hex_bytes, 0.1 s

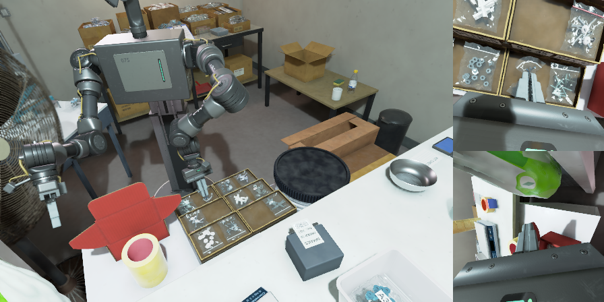R -547 598 455, 21 75 -63, -62 60 51, 0. L -150 780 710, 20 91 -37, -88 0 -48, 4. Base. Camera 1618, -5 62 78, 100 8 0

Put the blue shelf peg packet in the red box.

800800800800800800FED84880572A7F38037FFFFF800800800
